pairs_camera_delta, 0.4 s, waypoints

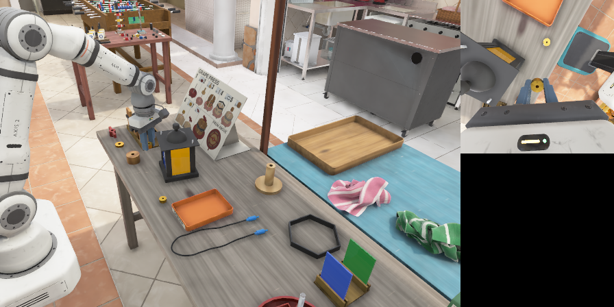R -283 -31 1150, -3 84 54, -47 46 -75, 24. Camera 810, 4 -84 -55

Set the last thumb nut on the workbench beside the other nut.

position x=-10 y=+114 z=+12 rotation rx=-1.1 ry=+23.7 rz=+15.5 grip=-24
